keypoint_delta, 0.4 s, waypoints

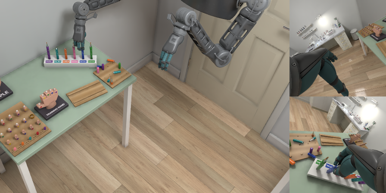R -266 1410 1565, 1 100 10, -11 10 -99, 10, tips 15 34 125, 24 59 126, 6 60 125, -10 40 66. L 190 1163 1232, 0 100 0, 52 0 85, 96, tips 15 12 123, 21 -106 124, 4 -106 125, -13 -107 122. Base. Camera 2301, 5 76 65, 100 -7 0

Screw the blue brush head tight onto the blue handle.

R495501500517500485504498511t501512496i499494498m500495498r500500497 B500500500
